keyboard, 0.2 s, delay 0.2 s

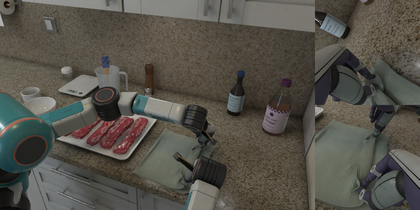R 95 670 596, -43 88 18, 54 9 84, 0, tips 16 40 122, 21 55 121, 6 36 87, -8 31 78, -18 32 70. L 178 673 784, -14 98 16, -70 2 -71, 0, tips 16 -40 122, 21 -55 121, 6 -37 87, -9 -32 78, -18 -32 70. Camera 698, 0 53 85, 100 0 0

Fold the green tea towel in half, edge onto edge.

R> a1 s1 L> a1 s1
